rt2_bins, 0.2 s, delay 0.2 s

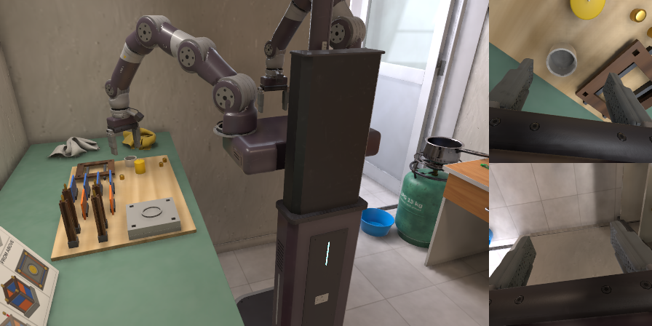R 344 -62 209, 0 0 -100, 0 100 0, 94. L 410 506 90, 0 0 -100, -52 85 0, 88. Base. Camera -858 496 563, 86 -31 -41, -34 -94 1

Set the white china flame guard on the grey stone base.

0 128 128 128 128 128 128 0 132 124 113 128 128 128 84 128 128 128
